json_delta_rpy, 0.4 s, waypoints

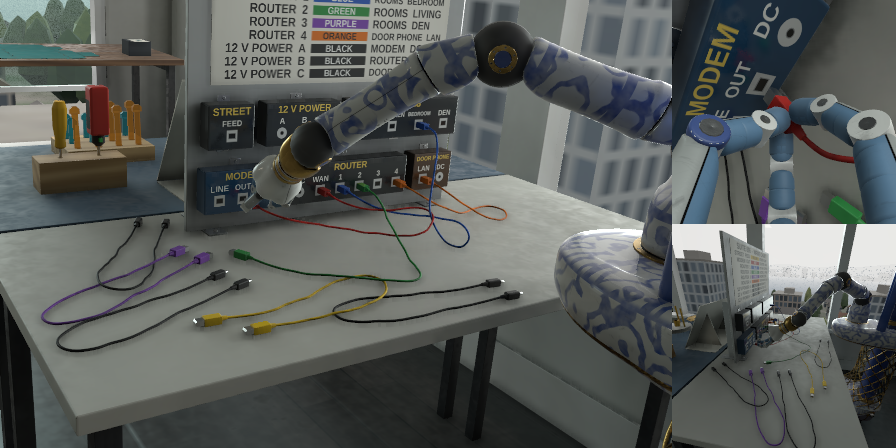R 601 514 885, 79 9 -61, -60 -10 -79, 5, tips 0 -4 143, 12 6 145, -13 5 145. Base. Camera -709 979 1315, 85 -41 -32, -41 -91 7

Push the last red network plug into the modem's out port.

{"arm": {"position": {"x": 1.2, "y": 0.3, "z": 0.8}, "rotation": {"roll": 0.2, "pitch": -0.7, "yaw": 0.3}, "thumb": {"thumb_x": 0.0, "thumb_y": 9.0, "thumb_z": -6.0}, "index": {"index_x": -23.9, "index_y": -8.3, "index_z": -15.0}, "middle": {"middle_x": 25.0, "middle_y": -8.0, "middle_z": -16.0}}, "base": {"forward": 0.2, "left": 0.1, "turn_left": 0.0}}
